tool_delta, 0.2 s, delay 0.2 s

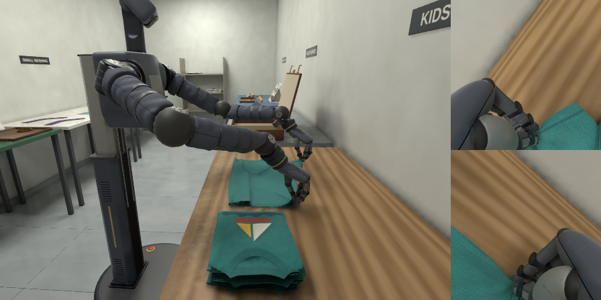R 232 407 774, 5 100 0, 100 -5 -8, 0, tips 16 40 124, 22 51 126, 3 45 125, -12 47 121, -28 49 110. L 339 380 1090, 4 100 -3, -82 5 57, 0, tips 15 -41 125, 21 -53 127, 6 -51 126, -13 -47 122, -28 -49 109. Base. Camera 443, 0 29 96, 100 2 0

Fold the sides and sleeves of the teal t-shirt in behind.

R500495492494500500500t504537479i495475488m503491495r500500500l500500500 L510513478505499491500t504461478i498524489m498512493r500499500l500500500 B500500500
